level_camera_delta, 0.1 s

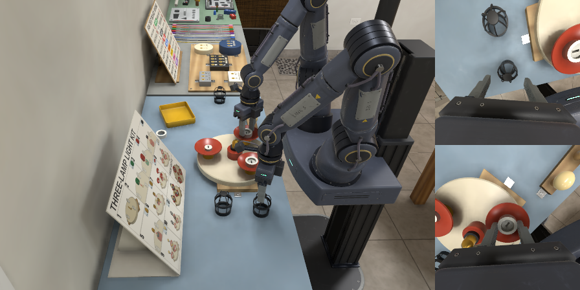R 129 758 1075, 0 100 0, 73 0 68, 42. L 160 751 755, 0 100 0, 33 0 94, 74. Base. Camera 854, 1 61 79, 100 -2 0

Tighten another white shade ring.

R500500499500556500489 L500500500500500500500
